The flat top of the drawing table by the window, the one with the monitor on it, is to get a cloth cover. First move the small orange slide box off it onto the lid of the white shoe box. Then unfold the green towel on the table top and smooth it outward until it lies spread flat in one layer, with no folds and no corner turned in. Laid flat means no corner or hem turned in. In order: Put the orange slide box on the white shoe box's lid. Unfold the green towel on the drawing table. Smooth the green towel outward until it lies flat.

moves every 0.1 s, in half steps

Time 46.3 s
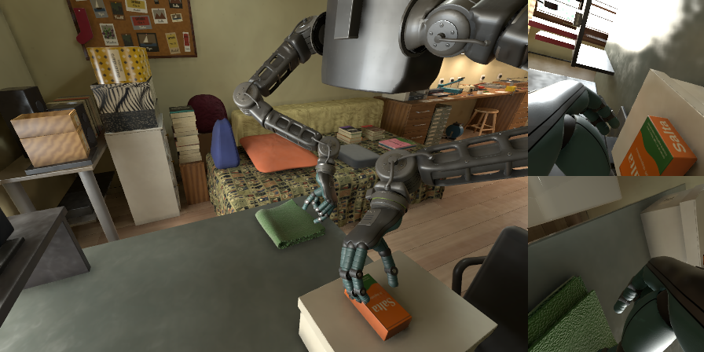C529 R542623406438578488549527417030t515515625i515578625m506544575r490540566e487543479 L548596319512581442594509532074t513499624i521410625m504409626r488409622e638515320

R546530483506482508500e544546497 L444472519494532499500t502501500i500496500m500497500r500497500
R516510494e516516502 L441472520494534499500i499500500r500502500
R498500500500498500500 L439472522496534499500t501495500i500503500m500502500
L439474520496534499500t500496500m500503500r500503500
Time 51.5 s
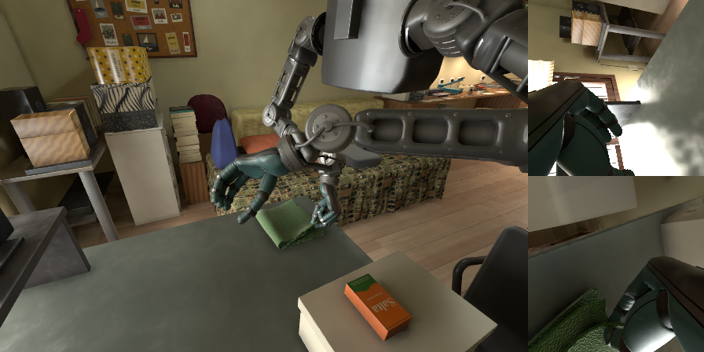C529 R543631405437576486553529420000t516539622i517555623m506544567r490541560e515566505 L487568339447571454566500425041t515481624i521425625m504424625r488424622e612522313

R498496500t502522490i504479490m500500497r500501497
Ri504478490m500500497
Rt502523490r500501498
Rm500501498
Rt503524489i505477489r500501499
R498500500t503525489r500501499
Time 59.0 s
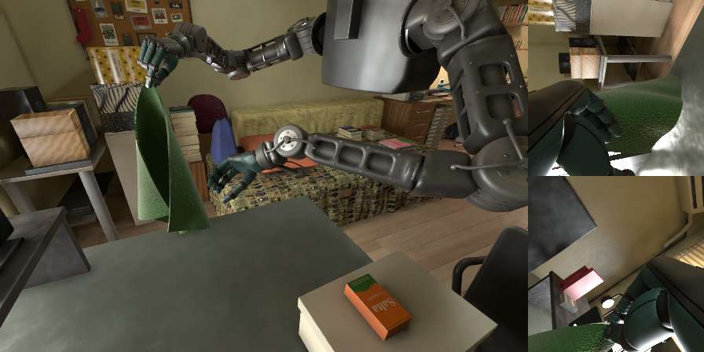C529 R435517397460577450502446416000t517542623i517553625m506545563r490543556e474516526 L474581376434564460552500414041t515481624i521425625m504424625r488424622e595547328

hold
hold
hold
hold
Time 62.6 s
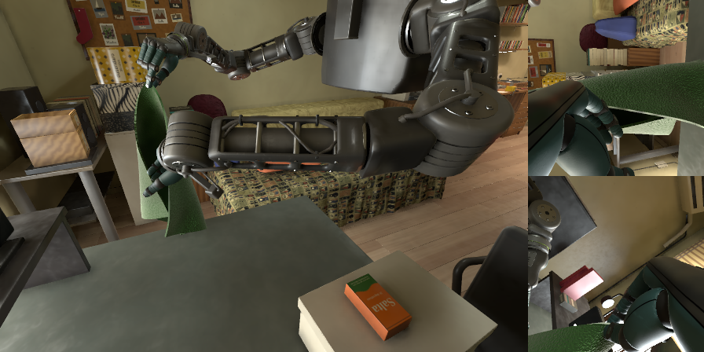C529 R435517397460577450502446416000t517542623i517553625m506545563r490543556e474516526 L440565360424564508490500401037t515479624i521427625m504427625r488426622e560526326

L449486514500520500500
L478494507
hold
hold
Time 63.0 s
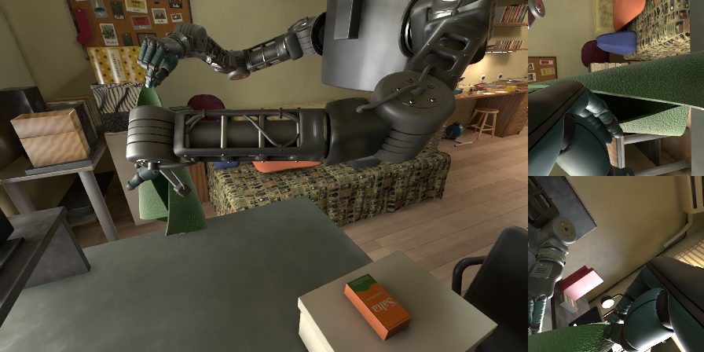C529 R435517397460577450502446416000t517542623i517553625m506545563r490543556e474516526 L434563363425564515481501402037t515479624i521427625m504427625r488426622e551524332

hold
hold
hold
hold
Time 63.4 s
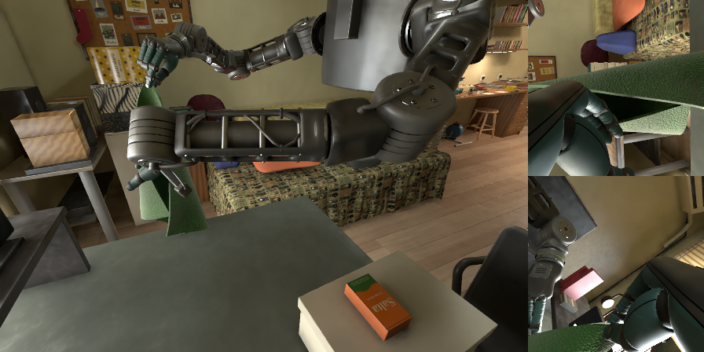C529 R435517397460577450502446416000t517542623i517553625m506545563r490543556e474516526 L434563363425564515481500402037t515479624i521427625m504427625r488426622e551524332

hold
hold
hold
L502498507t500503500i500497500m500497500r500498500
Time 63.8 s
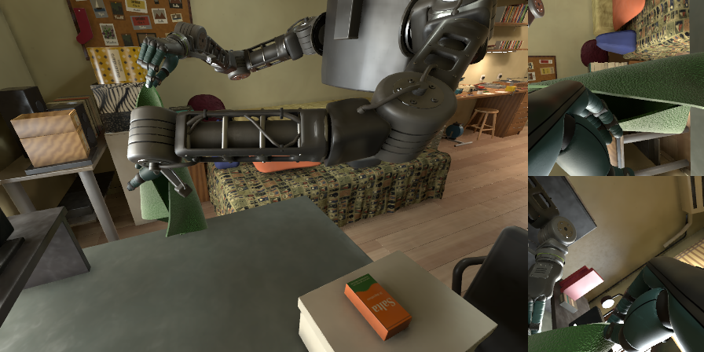C529 R435517397460577450502446416000t517542623i517553625m506545563r490543556e474516526 L434564363425564515481500402037t515479624i521427625m504427625r488426622e551524332

L503498511t500505500i500495500m500495500r500495500
L504498516t500505500
L501498519t500505500i500495500m500495500r500495500
L499498520t500504500i500496500m500496500r500496500e499494498
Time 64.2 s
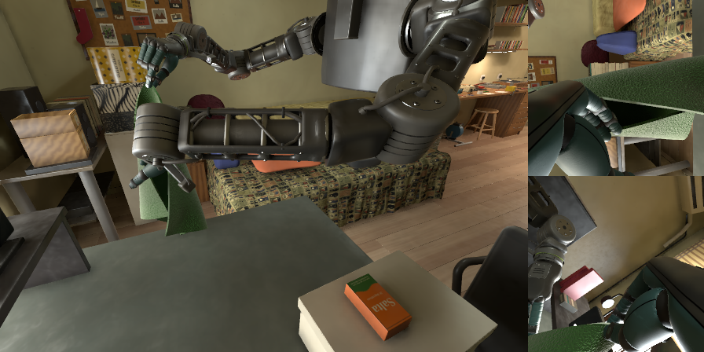C529 R435517397460577450502446416000t517542623i517553625m506545563r490543556e474516526 L434563366425564515481500402048t515484624i521422625m504422625r488421622e552525332

L497498520t500505500i500495500m500495500r500496500
L494498517t500505500i500496500m500496500r500496500
L493502519t500505500i500496500m500496500r500495500
L491504518t500504500i500496500m500496500
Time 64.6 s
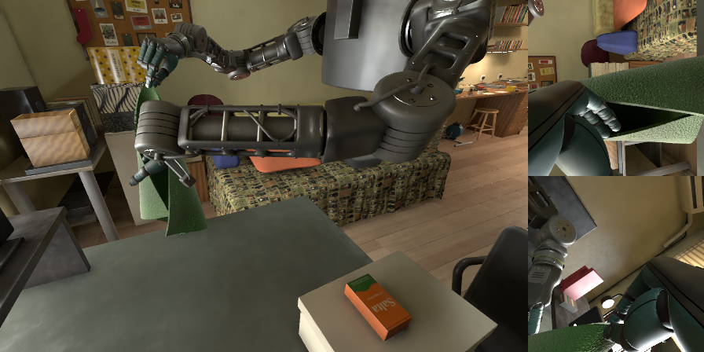C529 R435517397460577450502446416000t517542623i517553625m506545563r490543556e474516526 L433563370425564515481500402059t515490624i521416625m504416625r488416622e551524332

L489508520t500505500i500495500m500495500r500495500
L485514519
L485520517t500501500i500499500m500499500r500499500
L489526512
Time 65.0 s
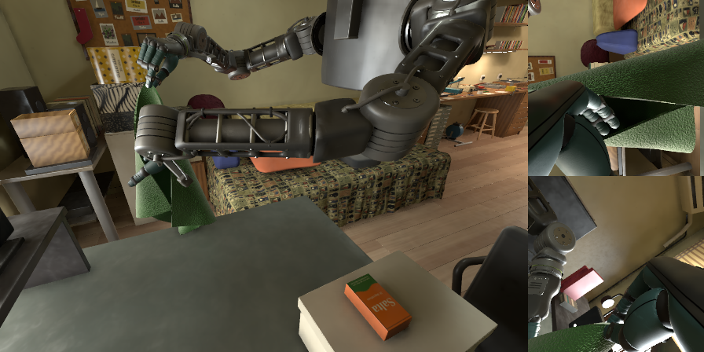C529 R435517397460577450502446416000t517542623i517553625m506545563r490543556e474516526 L431566374425564515481500402068t515494624i521412626m504412625r488411622e548525336

L492534506t500497500i500503500m500503500r500503500
L498540501t501494500i500502500m500501500r500506500
L503544497t500495500i500504500m500504500r500504500
L508550494t500496500i500502500m500502500r500505500
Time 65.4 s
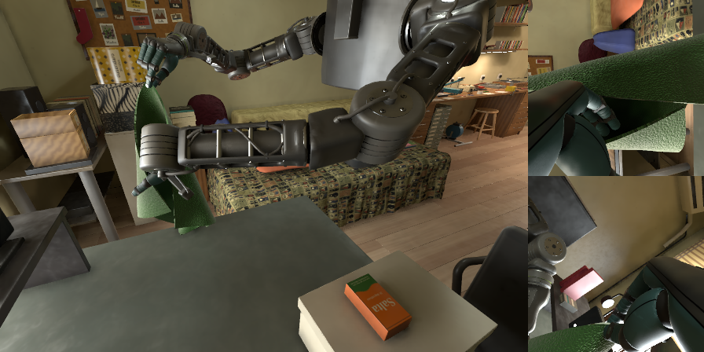C529 R435517397460577450502446416000t517542623i517553625m506545563r490543556e474516526 L430574374425564515481501402060t515490624i521415626m504414625r488416622e547529339

L512552495t500492500i500505500m500504500r500504500
L512552493t500499500i500501500m500501500r500504500
L510550492t500494500i500504500m500503500r500503500e504512507
L510550492t500499500i500504500m500505500r500502500
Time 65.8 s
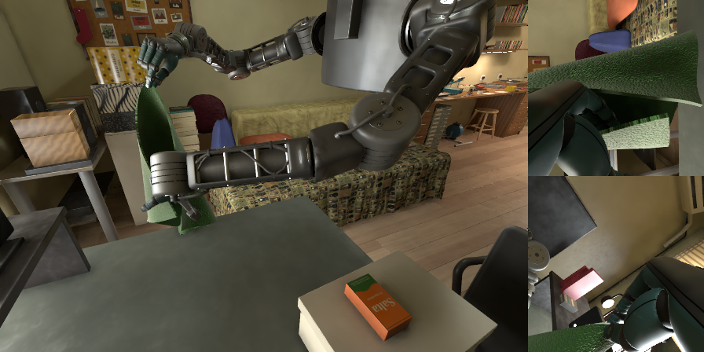C529 R435517397460577450502446416000t517542623i517553625m506545563r490543556e474516526 L432585373425564515481501402053t515485624i521418626m504417625r488421622e548533341

L512546493t500496500i500505500m500505500r500504500
L512542495i500505500m500505500
L509532498t500499500i500501500m500501500r500505500
L504518499t500494499i500504499m500502499r500504500
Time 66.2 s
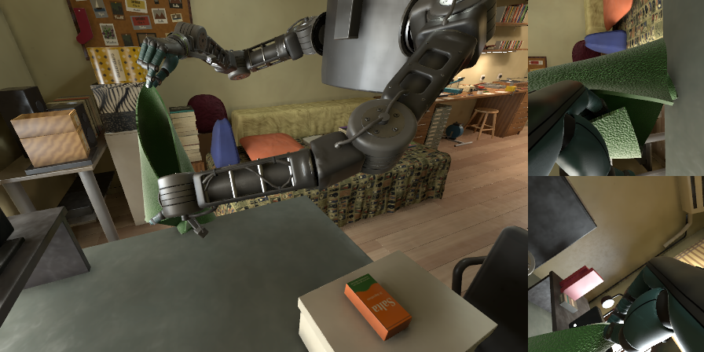C529 R435517397460577450502446416000t517542623i517553625m506545563r490543556e474516526 L435594372425564515481501402044t515482624i521424626m504423625r488425622e549536343

Lt500498500i500502500m500501500r500504500
Lt500493499i500506499m500503499r500503500
Lt500499500i500501500m500501500
Lt500503500i500499500m500501500r500496500
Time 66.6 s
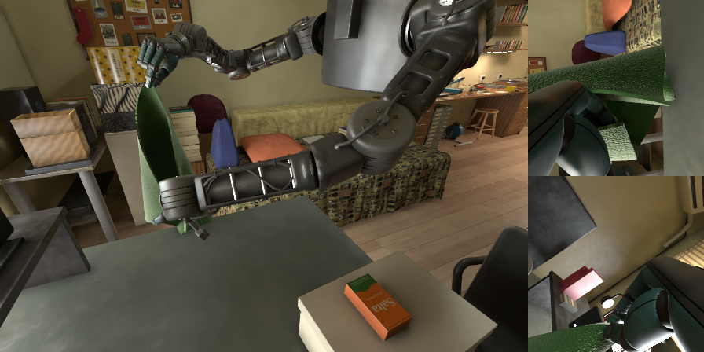C529 R435517397460577450502446416000t517542623i517553625m506545563r490543556e474516526 L435594372425564515481501402035t515476624i521428625m504425625r488429622e549536344

hold
hold
hold
hold
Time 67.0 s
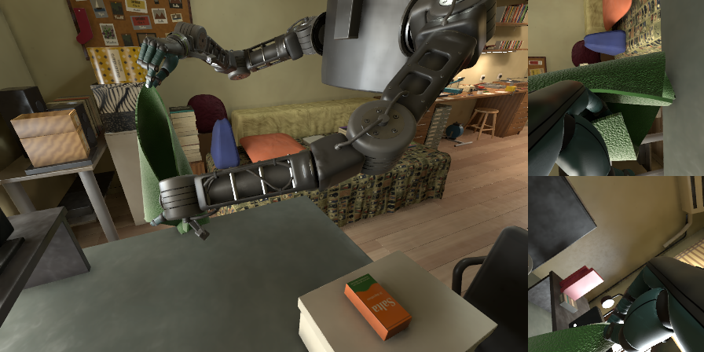C529 R435517397460577450502446416000t517542623i517553625m506545563r490543556e474516526 L435594372425564515481501402040t515481624i521426625m504425625r488425622e549536344

hold
L504498493t500499500i500501500m500502500r500502500
L510496486t500496500i500502500m500501500r500506500
L516494485i500504500m500504500r500504500
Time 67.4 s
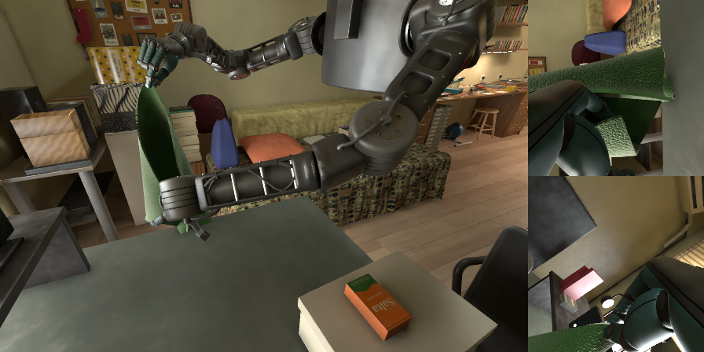C529 R435517397460577450502446416000t517542623i517553625m506545563r490543556e474516526 L436594370425564515481500402038t515480624i521427625m504426625r488427622e550536342

L518494492t500496500i500502500m500501500r500504500
L522494495i500503500m500504500r500503500
L521496499t500500501i500501500m500501500r500504500
L513498499t500495500i500503500m500502500
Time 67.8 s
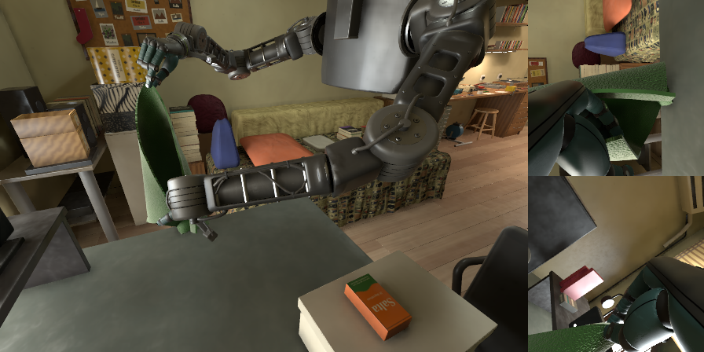C529 R435517397460577450502446416000t517542623i517553625m506545563r490543556e474516526 L440593369425564515481500402032t515476624i521430625m504430625r488432622e555537338

Lt500498500m500503500r499500500
Lt500495499i500503500m500502500r500503500
Lt500501500i500501500m500502500r500499500
Lt500495499i500502500r500503500
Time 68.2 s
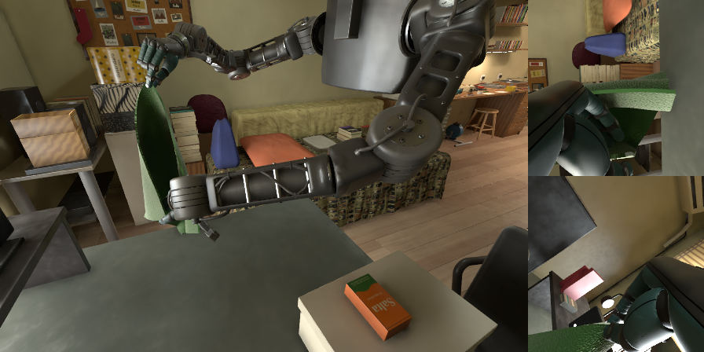C529 R435517397460577450502446416000t517542623i517553625m506545563r490543556e474516526 L440593369425564515481501402025t515473624i521433625m504432625r488434622e555537338

Lt500502500i500499500r500498500
hold
hold
hold
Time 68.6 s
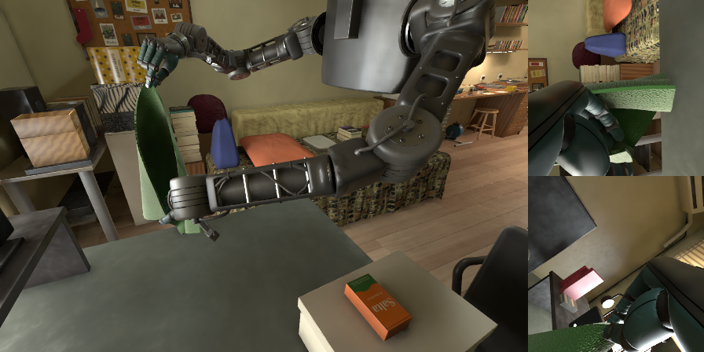C529 R435517397460577450502446416000t517542623i517553625m506545563r490543556e474516526 L440593369425564515481501402027t515474624i521432625m504432625r488432622e555537338

hold
hold
hold
hold
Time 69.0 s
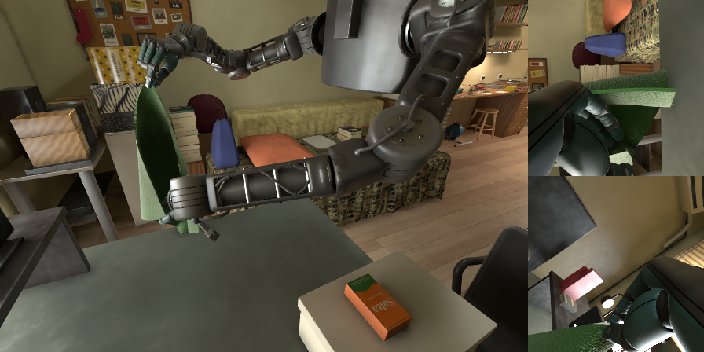C529 R435517397460577450502446416000t517542623i517553625m506545563r490543556e474516526 L440593369425564515481501402027t515474624i521432625m504432625r488432622e555537338

hold
hold
hold
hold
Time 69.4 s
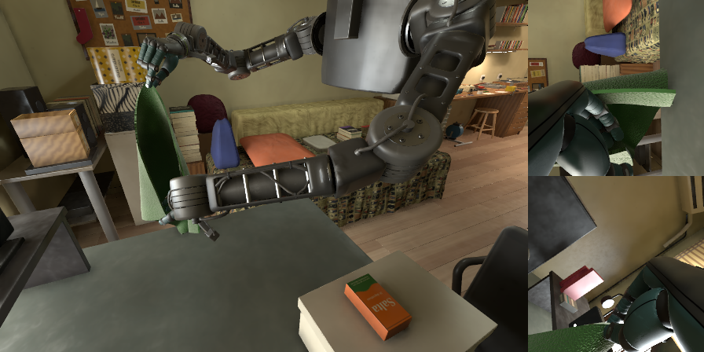C529 R435517397460577450502446416000t517542623i517553625m506545563r490543556e474516526 L440593369425564515481501402027t515474624i521432625m504432625r488432622e555537338

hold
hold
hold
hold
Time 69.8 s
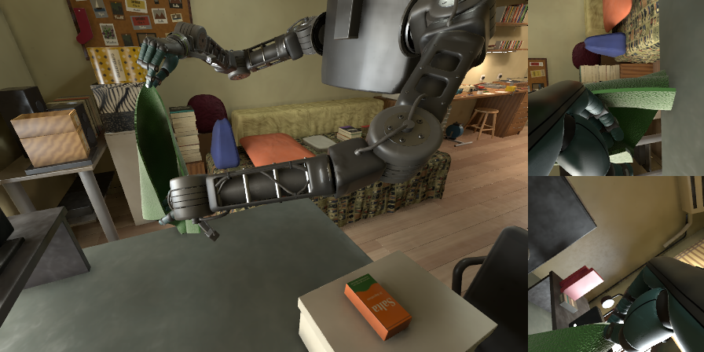C529 R435517397460577450502446416000t517542623i517553625m506545563r490543556e474516526 L440593369425564515481501402027t515474624i521432625m504432625r488432622e555537338

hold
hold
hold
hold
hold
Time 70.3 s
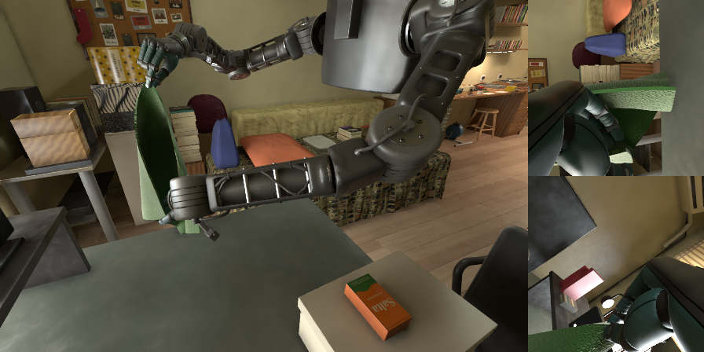C529 R435517397460577450502446416000t517542623i517553625m506545563r490543556e474516526 L440593369425564515481501402027t515474624i521432625m504432625r488432622e555537338

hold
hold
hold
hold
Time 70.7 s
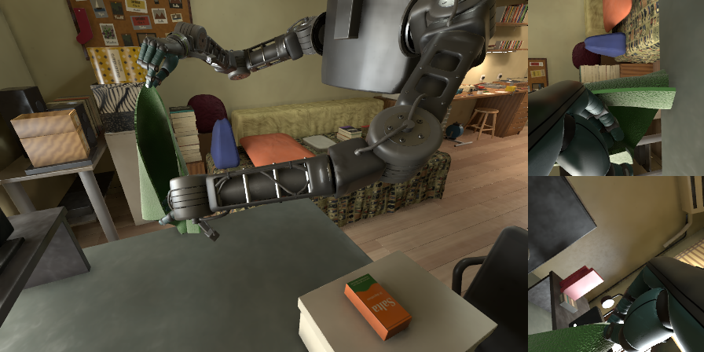C529 R435517397460577450502446416000t517542623i517553625m506545563r490543556e474516526 L440593369425564515481501402027t515474624i521432625m504432625r488432622e555537338

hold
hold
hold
L490502506498504500500r500502500
L483502510498508500500t500495500i500502500m500501500r500505500
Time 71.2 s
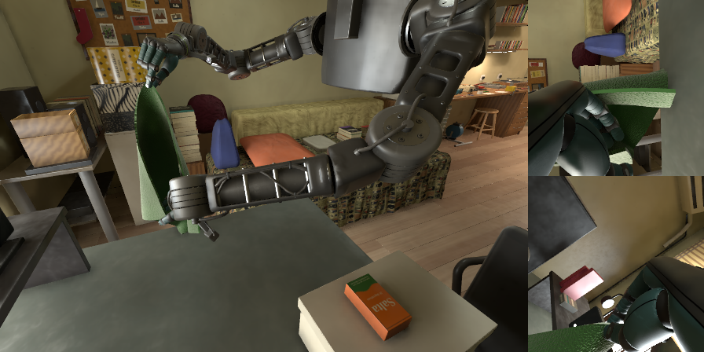C529 R435517397460577450502446416000t517542623i517553625m506545563r490543556e474516526 L440593369425565515480500402027t515474624i521432625m504432625r488432622e554537339

L478500515500510500500t500497500i500503500m500503500r500502500
L481500512500508500500t500491498i500505499r500503500
L488502507500506500500t500500501i500502500r500499500
Lt500493498i500504499m500502499r500503500
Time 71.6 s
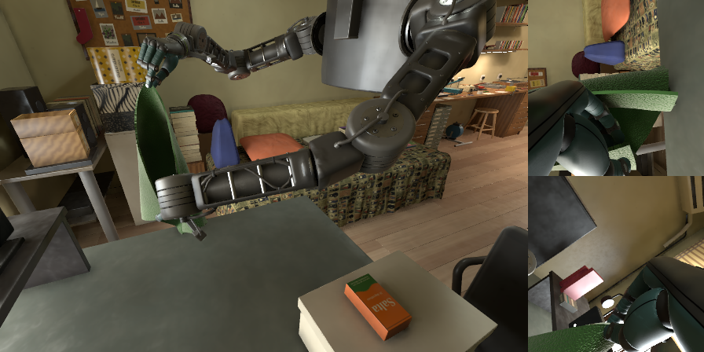C529 R435517397460577450502446416000t517542623i517553625m506545563r490543556e474516526 L436593372426564520474500403017t515468623i521436625m504435625r488436622e548535344

Lt500504501i500498501m500499500r500500499
Lt500496499i500502500m500502500r500504500
Lt500502502i500501501m500502501r500501500
L500500502t500495499i500504499m500501500r500503500
